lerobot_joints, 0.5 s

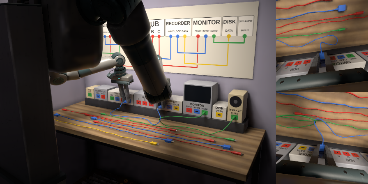R joints 38 -7 -38 71 10 -93 31, 681 49 85, 26 3 -96, -12 99 0, 20. L joints 33 31 -38 94 34 -93 41, 645 278 86, 23 3 -97, -12 99 0, 20. Torso joints 924. Base. Camera -463 -749 515, 74 62 -24, 64 -77 -3
{"right_j1.pos": 38.2, "right_j2.pos": -7.3, "right_j3.pos": -37.7, "right_j4.pos": 71.3, "right_j5.pos": 10.1, "right_j6.pos": -92.7, "right_j7.pos": 31.3, "right_grip.pos": 15, "left_j1.pos": 33.3, "left_j2.pos": 30.8, "left_j3.pos": -37.8, "left_j4.pos": 93.9, "left_j5.pos": 34.5, "left_j6.pos": -92.6, "left_j7.pos": 40.9, "left_grip.pos": 16, "t1.pos": 923.9, "forward.pos": 0.0, "left.pos": 0.0, "turn_left.pos": 0.0}

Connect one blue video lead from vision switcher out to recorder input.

{"right_j1.pos": 38.4, "right_j2.pos": -7.4, "right_j3.pos": -37.6, "right_j4.pos": 70.7, "right_j5.pos": 9.9, "right_j6.pos": -92.3, "right_j7.pos": 31.5, "right_grip.pos": 0, "left_j1.pos": 35.0, "left_j2.pos": 29.7, "left_j3.pos": -38.1, "left_j4.pos": 89.8, "left_j5.pos": 33.4, "left_j6.pos": -90.0, "left_j7.pos": 39.2, "left_grip.pos": 0, "t1.pos": 923.6, "forward.pos": -0.3, "left.pos": -0.1, "turn_left.pos": 0.0}
